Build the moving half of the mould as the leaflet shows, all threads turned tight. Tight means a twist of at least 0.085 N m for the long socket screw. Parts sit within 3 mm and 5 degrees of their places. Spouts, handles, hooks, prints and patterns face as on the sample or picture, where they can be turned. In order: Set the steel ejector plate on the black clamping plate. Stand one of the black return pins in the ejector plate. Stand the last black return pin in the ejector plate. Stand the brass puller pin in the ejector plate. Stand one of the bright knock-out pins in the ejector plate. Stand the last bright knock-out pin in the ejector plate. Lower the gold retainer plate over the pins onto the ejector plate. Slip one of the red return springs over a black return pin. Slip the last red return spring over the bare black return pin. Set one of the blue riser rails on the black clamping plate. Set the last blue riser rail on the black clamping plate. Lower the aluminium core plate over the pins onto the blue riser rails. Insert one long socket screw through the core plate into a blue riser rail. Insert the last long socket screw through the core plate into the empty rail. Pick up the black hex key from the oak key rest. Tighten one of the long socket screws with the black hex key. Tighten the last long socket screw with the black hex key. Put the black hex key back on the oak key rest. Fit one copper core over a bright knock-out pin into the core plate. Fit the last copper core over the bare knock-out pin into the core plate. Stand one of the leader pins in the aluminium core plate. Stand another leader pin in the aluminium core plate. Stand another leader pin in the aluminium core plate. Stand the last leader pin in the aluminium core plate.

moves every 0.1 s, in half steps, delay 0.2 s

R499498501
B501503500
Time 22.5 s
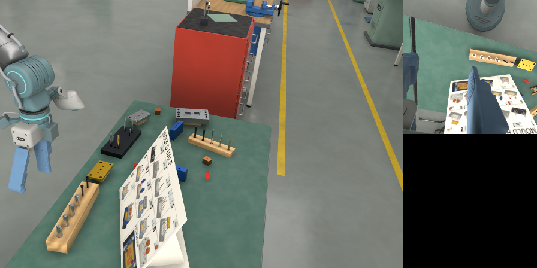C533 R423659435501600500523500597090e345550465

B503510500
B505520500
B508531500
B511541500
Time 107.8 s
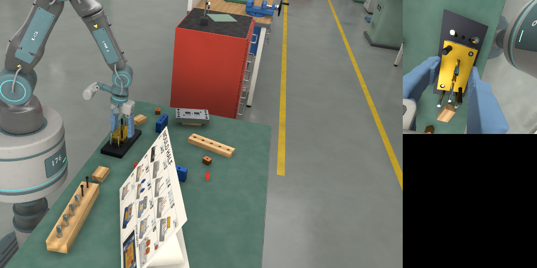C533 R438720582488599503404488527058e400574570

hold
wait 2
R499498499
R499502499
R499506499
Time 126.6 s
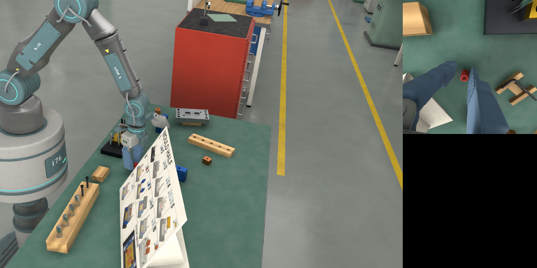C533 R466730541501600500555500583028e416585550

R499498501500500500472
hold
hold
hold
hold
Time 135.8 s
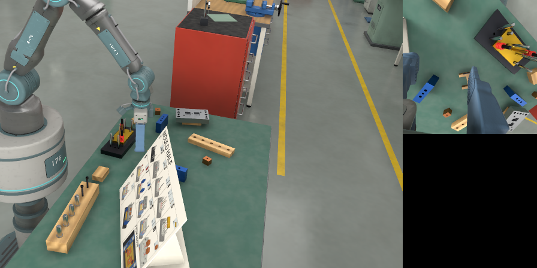C533 R471708553501599510503490599090e405577554

R566506461504586496500
R567506460504586496500
R567506460503584494500
R567506460503584494500
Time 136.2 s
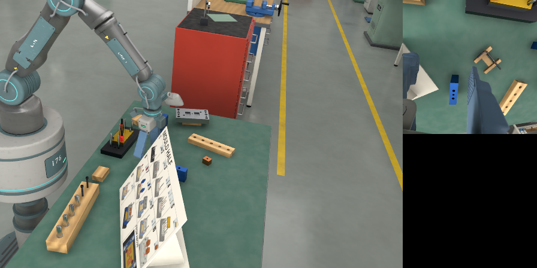C533 R485710545508599511558486580090e412582550

R566506461501584493500
R566506461501584493500
R563506461499580493500
R560506461499576493500
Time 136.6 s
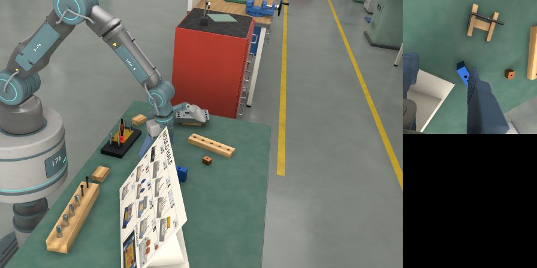C533 R499711537517598506593482533090e419587548

R552504467499568493500
R545502471499558496500
R531500480497542497500
R518502487497526497500
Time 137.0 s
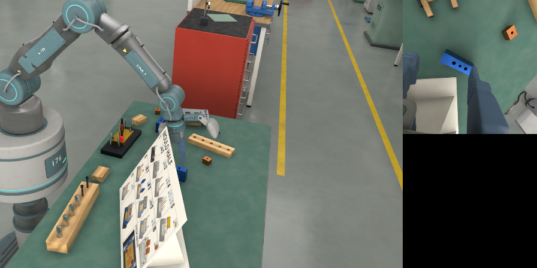C533 R511713530521598497596479484090e424592547

R507498496499512496500
hold
R499496501500500500500
hold
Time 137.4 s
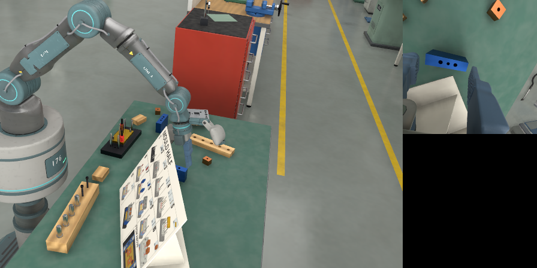C533 R515713527522597493592477468090e426594547

hold
hold
R497498500
hold
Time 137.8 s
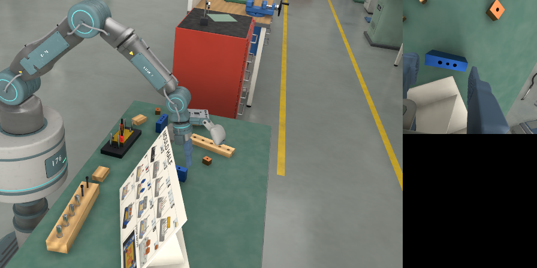C533 R515713527522597493592477468090e426594547

R496498501
hold
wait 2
R497510500
R496522501500502500500
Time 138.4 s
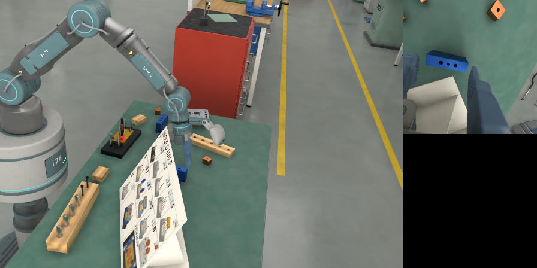C533 R515713528522597493592477468090e426594547

R496530501
R497526500501500501500
R499520499501500504500
R499512499501500504500
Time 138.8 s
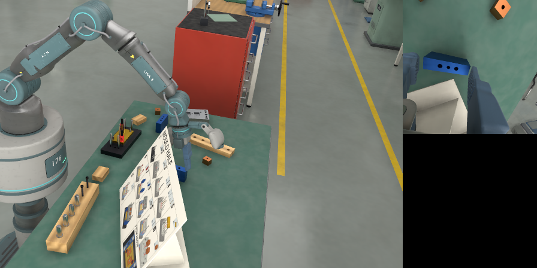C533 R514719528521598493592478468090e428596547

R499510501501500507500
R499506501501500507500
R499508501503500506500
R497508500503500506500
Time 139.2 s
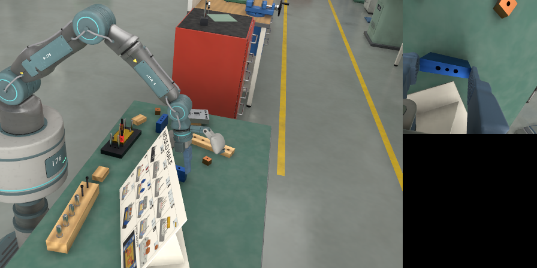C533 R515721528517598494593482467090e431599546

R499506499
R500506500501500504500
hold
hold
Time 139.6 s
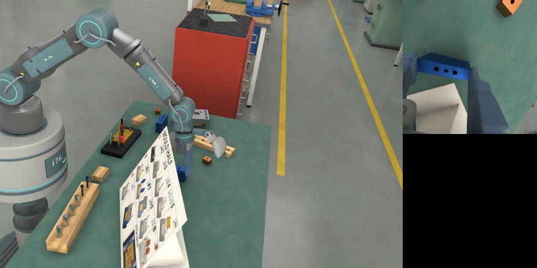C533 R515723528513599496593486467090e432601545

R497500500
R497500500499500499490
R497500500499500499490
R497500500500500500490
hold
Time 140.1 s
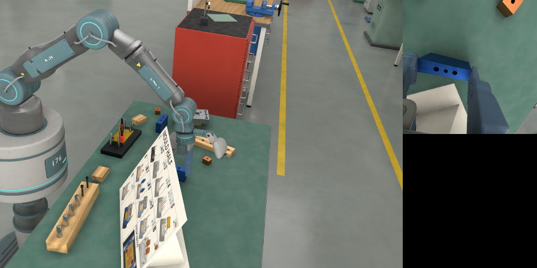C533 R515723528512599496594487467090e433602545

hold
hold
R499490501
R497476503
R487454513
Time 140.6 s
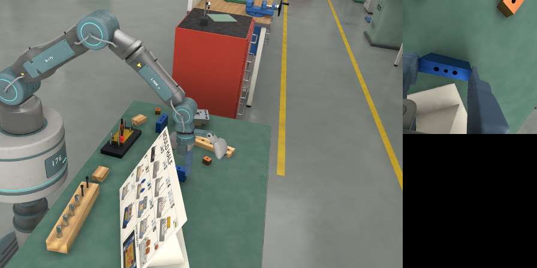C533 R515723528511599496594488467089e433602545

R476438527
R457438550500498500500
R443450570
R433460580
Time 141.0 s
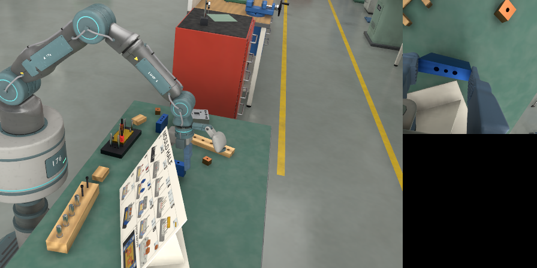C533 R512715531513599496593486467089e426594549

R432464581500498503500
R430464580
R432464581501498504500
R432462581501498504500
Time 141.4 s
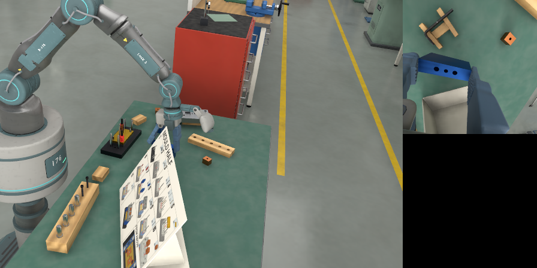C533 R499707547513599495594486469089e415583557

R432464581
R430464580501496501500
R430464580
R430462580503498503500
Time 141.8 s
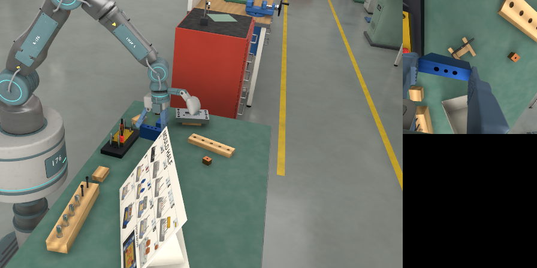C533 R485701563512599495594487470089e403575564

R432462581501498504500
R433464580
R436468577
R444484563503498503500
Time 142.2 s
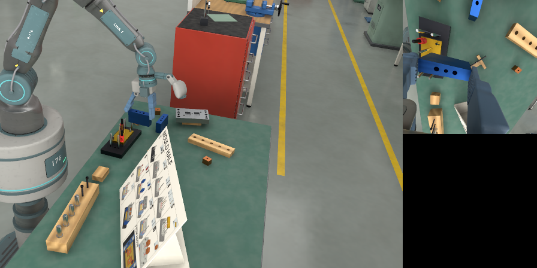C533 R472694579512599496595488471089e390570569

R460500547
R478516526
R489520511
R493514501
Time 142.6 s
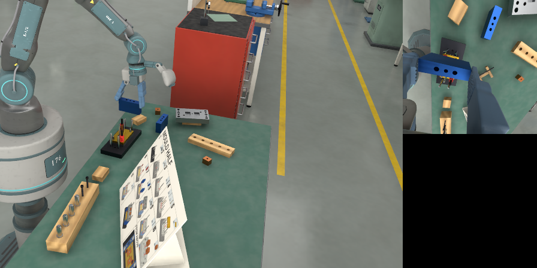C533 R462693591511599497595488472089e386568571

hold
hold
hold
hold
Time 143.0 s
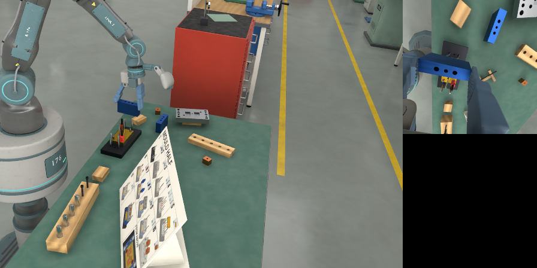C533 R461696592511599497595489472089e387569572

R499496499
R499496499
R500496497
hold
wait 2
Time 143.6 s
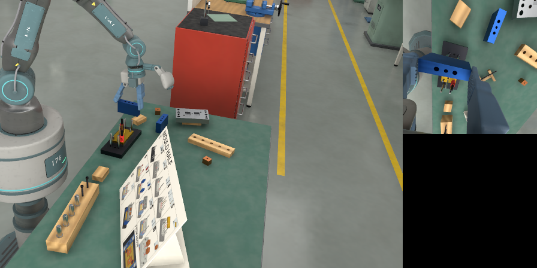C533 R461696592511599497595489472089e387569572

R494508500500498500500
R494518500
R494526500500498500500
R496524499
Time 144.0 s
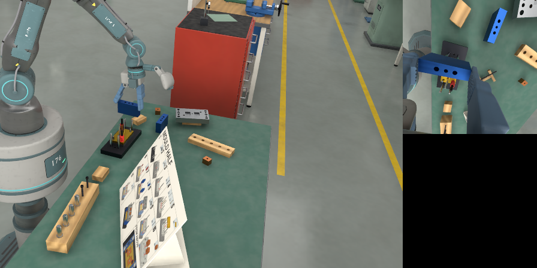C533 R461698592511599497596489473089e388569572

R496516499
hold
hold
hold
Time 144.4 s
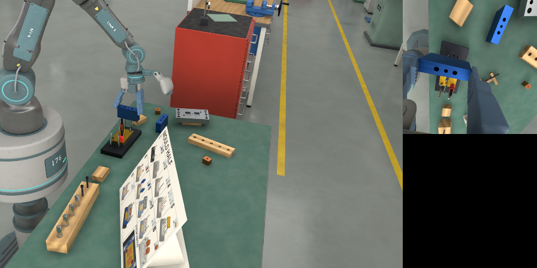C533 R461702592511599497596488473089e390570573

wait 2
R497498497
R497502497
R497504497
R497504500
R497504500
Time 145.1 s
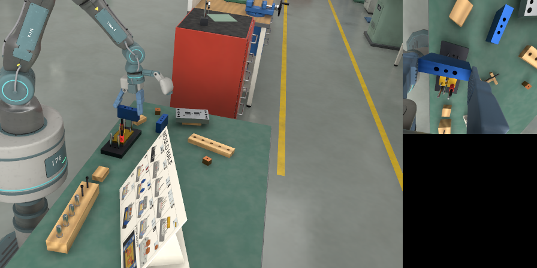C533 R461702592511599497596488473089e391571573

R497504500
R497504497
R497504497
hold
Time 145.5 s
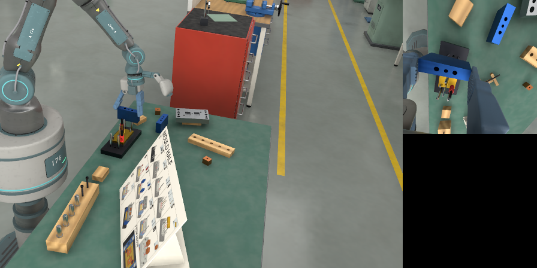C533 R461704592511599497596488473089e392571574

hold
hold
R499506499
R499518499
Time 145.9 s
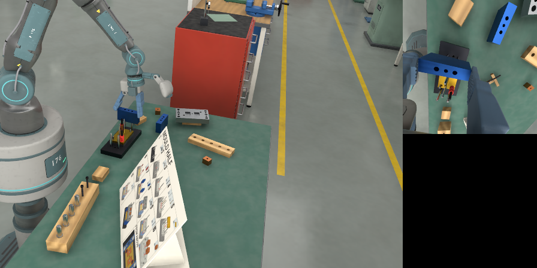C533 R461705592511599497596488473089e392571574

R499530499
R497538497
R497546497
R496546499
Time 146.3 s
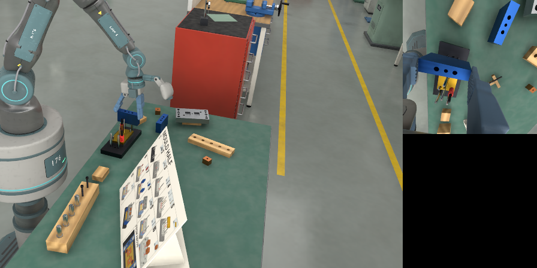C533 R461709592510599498596490473089e396573575

R496544499
R496540499
R497532497
R497526497
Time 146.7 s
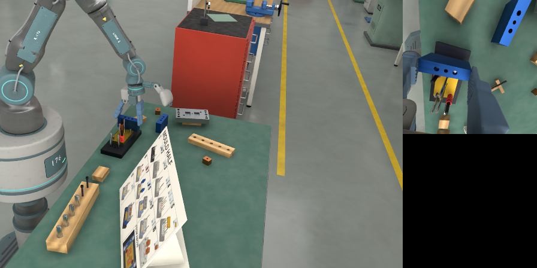C533 R461716592510599497596489473089e401576576

R497520497
R497520497
R497520497
R497520497
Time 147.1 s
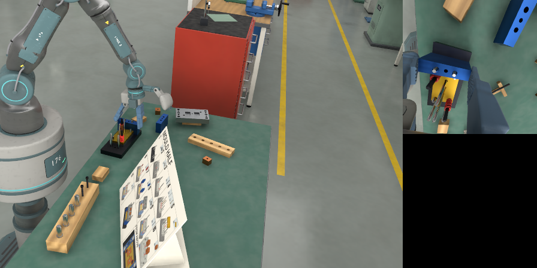C533 R461719592510600498596490473090e403577577

hold
hold
hold
R497506497
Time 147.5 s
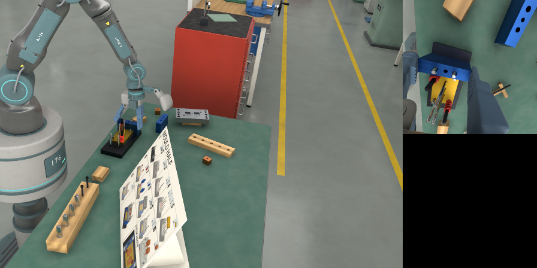C533 R461719592509600498596491473090e404577577

R497498497496500493510
R497496497
hold
hold
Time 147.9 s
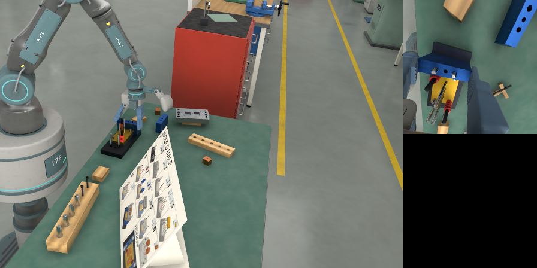C533 R461719592509600498596491473090e404577577

hold
hold
hold
R499486499
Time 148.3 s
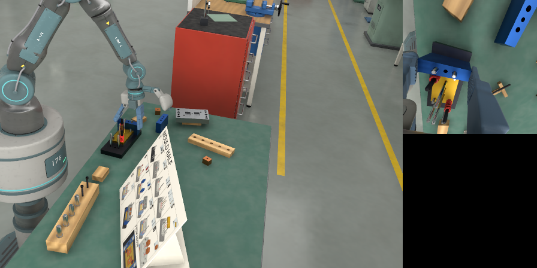C533 R461719592510599497596490473090e403577577

R499470499500498497500
R501446504500492497500
R507436513500482497500
R522450529499464496500
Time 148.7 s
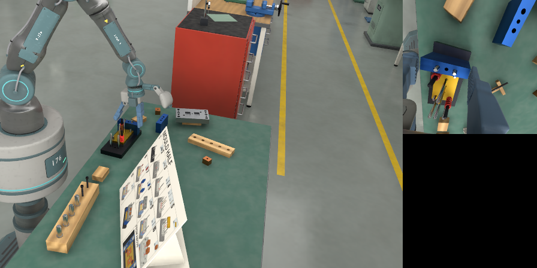C533 R461714592511599497596489475090e399575576

R532474542499446496500
R542492555501430496500
R546496562503422494500
R547498563504420493500
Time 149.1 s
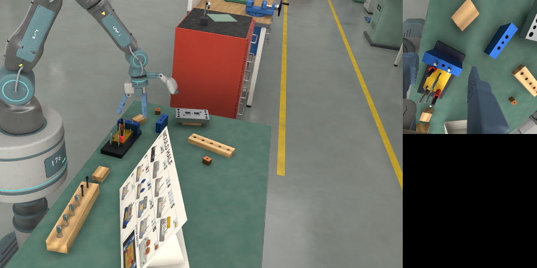C533 R467707600514599501599486509090e398574577

R545498563504422493500
R543498562506422494500
R542498560504424496500
R542496560507424496500
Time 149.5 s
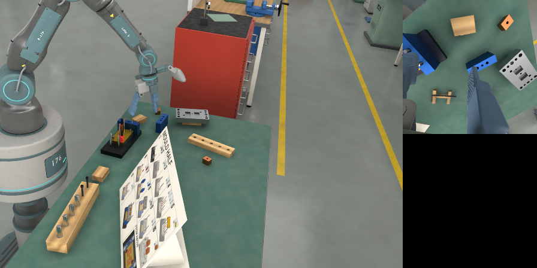C533 R477707613515598510579482559090e404578581

R540498559507426496500
R533508549506436497500
R523520537504452499500
R512526522504472499500
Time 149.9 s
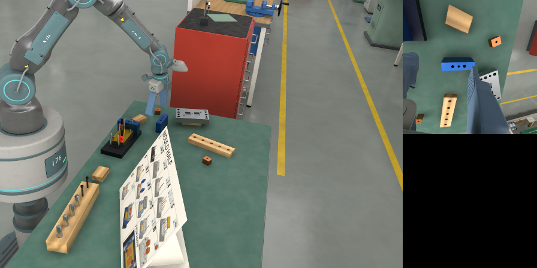C533 R485708625510598519540479589090e412584585

R503526508504486499500
R499516501501496499500
hold
R499498499
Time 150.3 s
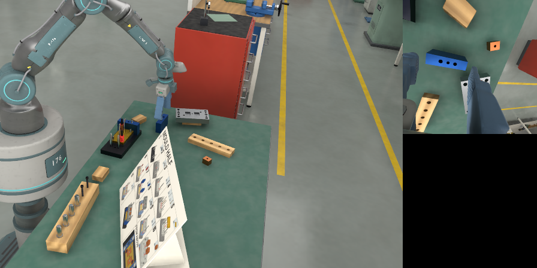C533 R487713628507597522527477593090e416588587

hold
hold
R497512497
R494526497
R494532497
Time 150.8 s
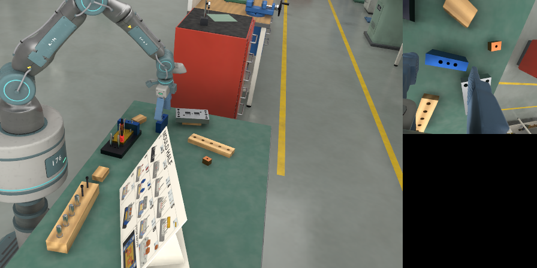C533 R487714628507597522527477593090e417589587

R499524499499500501500
R499516499497500500500
R499508499496500501500
R497504500494500500500
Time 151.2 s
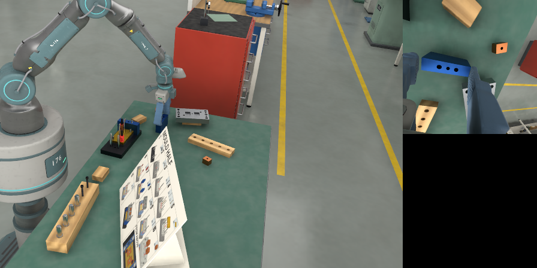C533 R487720628507598521528478594090e420591588

R497504500494500500500
R497506500496500501500
R497506497496500501500
R499506499496500501500
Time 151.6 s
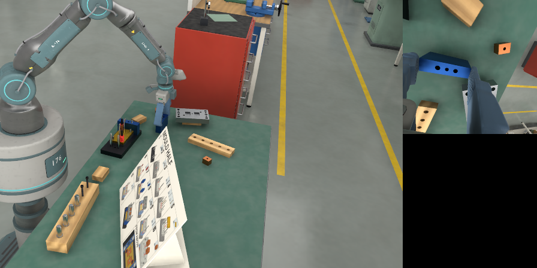C533 R487721628506598517528482594090e420593590

R499504499494500500500
R499504499496500501500
R499504499496500501500
hold
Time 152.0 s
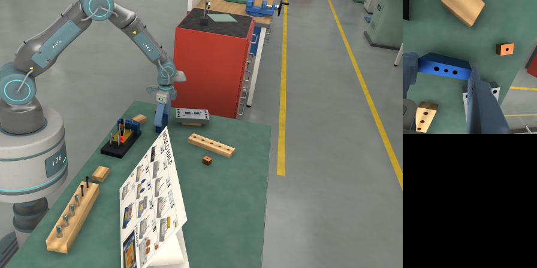C533 R487723628505599514528485595090e421594591

hold
hold
R497500500501500499490
R497500500501500499490
R497500500501500499490
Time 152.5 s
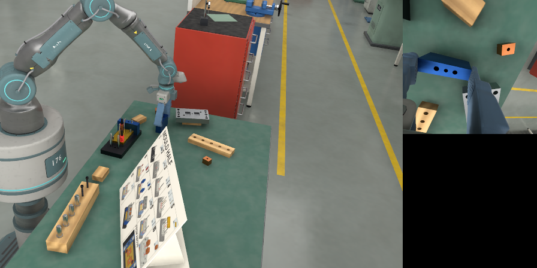C533 R487723628504599512528487595090e421594592

hold
hold
hold
R497488500
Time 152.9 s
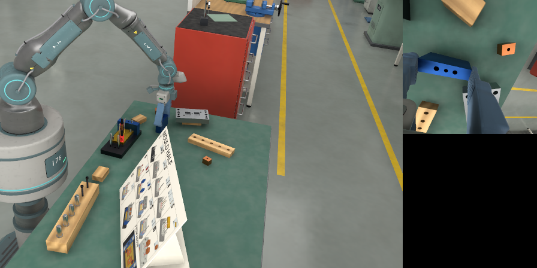C533 R487723628505599512528487595090e421594592

R496474496503502500500
R490448485503510500500
R481428468500522500500
R470420442499540499500
R458426423497554500500
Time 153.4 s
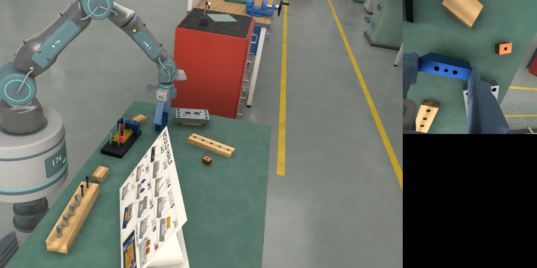C533 R486717627505599514532486593089e416589588

R454432413499560501500
R455434411499562501500
R454436410499562501500
R452438409496562501500
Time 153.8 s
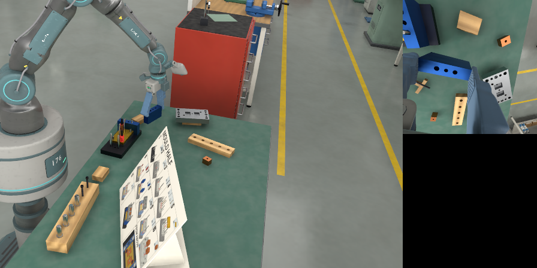C533 R478703612510599511564485575089e403577578

R449446406497564503500
R448454402499564501500
R447468397499564501500
R445476396497564503500
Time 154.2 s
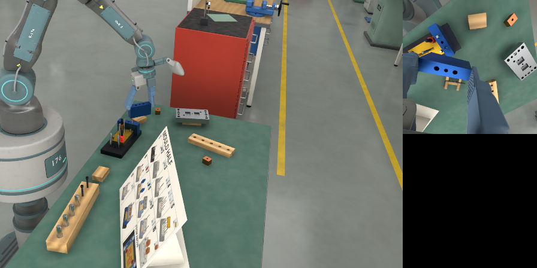C533 R469692593513599506590486540089e387569569

R444488395497564503500
R445496396497562503500
R452510411496552501500
R464520431497540503500
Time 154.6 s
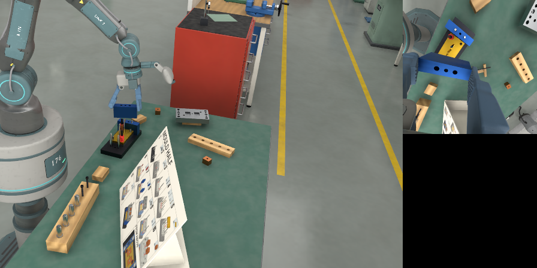C533 R458689573514599501599486497089e376565563

R477528461499524501500
R490526482499512501500
R496514496
hold
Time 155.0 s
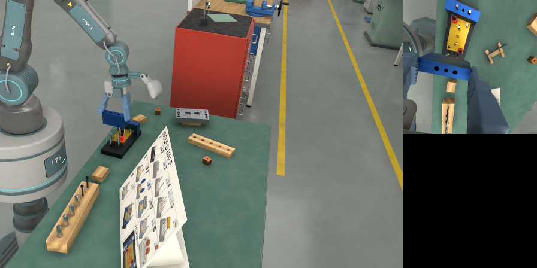C533 R452694561513599497595487473089e376565562

R497496500
hold
hold
R499510501501498501500
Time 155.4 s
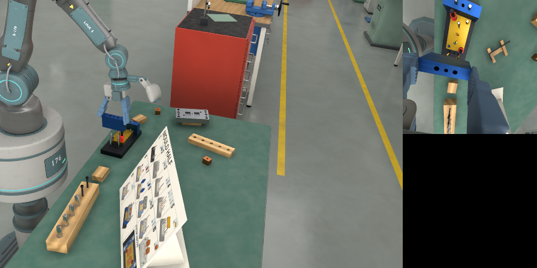C533 R452695561513599496595487473089e376565562

R500522503
R499530501
R499526501501500501500
R497516500
